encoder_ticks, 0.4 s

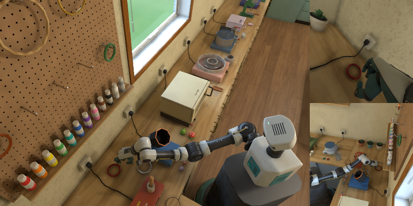R joints 75 2 46 -7 -70 17, 781 -275 95, 15 4 -99, 94 -30 13, 17, tips 17 25 106, 17 70 108, 6 43 74, -10 40 66, -21 39 59. Torso joints 243. Camera 755 329 1303, -18 -64 -75, -96 27 0
2903,2073,2574,1970,1256,2241,17,17,25,106,17,70,108,6,43,74,-10,40,66,-21,39,59,243

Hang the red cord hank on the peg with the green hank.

2919,2074,2637,1973,1201,2234,17,17,24,106,17,70,108,6,43,74,-10,40,66,-21,39,59,212
